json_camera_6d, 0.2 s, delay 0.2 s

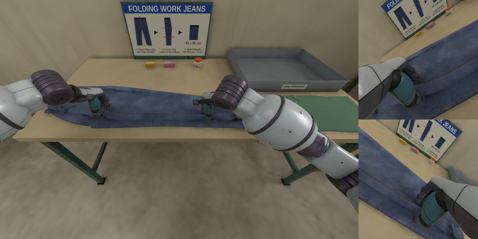R 129 -23 657, 0 65 76, 0 -76 65, 31, tips 22 30 153, 30 81 155, 5 82 155. L -368 -39 664, 0 65 76, 0 76 -65, 30, tips 21 -30 153, 30 -81 155, 5 -81 155. Base. Head 0 49. Camera 1312, 0 -66 -75
{"right": {"position": [0.129, -0.023, 0.657], "rotation": [-1.000, -0.002, -0.003, 0.000, -0.759, 0.652], "gripper": 0.031, "thumb": [0.022, 0.030, 0.153], "index": [0.030, 0.081, 0.155], "middle": [0.005, 0.082, 0.155]}, "left": {"position": [-0.368, -0.039, 0.664], "rotation": [1.000, -0.006, -0.001, 0.003, 0.756, -0.655], "gripper": 0.030, "thumb": [0.021, -0.030, 0.153], "index": [0.030, -0.081, 0.155], "middle": [0.005, -0.081, 0.155]}, "base": [0.000, 0.000, 0.000], "head": [0.001, 0.849]}

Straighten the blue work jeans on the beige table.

{"right": {"position": [0.129, -0.023, 0.657], "rotation": [-1.000, -0.002, -0.003, 0.000, -0.759, 0.652], "gripper": 0.015, "thumb": [0.022, 0.037, 0.153], "index": [0.030, 0.071, 0.155], "middle": [0.005, 0.072, 0.155]}, "left": {"position": [-0.368, -0.039, 0.664], "rotation": [1.000, -0.006, -0.001, 0.003, 0.756, -0.655], "gripper": 0.014, "thumb": [0.021, -0.038, 0.153], "index": [0.030, -0.071, 0.155], "middle": [0.005, -0.072, 0.155]}, "base": [0.000, 0.000, 0.000], "head": [0.000, 0.849]}
